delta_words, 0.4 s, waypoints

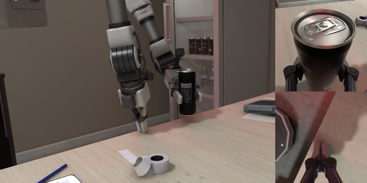R -4 294 863, 15 95 26, 88 -1 -48, 0. L 142 227 915, 21 38 -90, -97 0 -23, 50. Camera 311, -1 21 98, 100 6 0

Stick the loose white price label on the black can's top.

R left 7 down 12 away 7 tipaway 1 ccw 18 tipleft 1 open 1 L right 1 tipaway 0 close 8
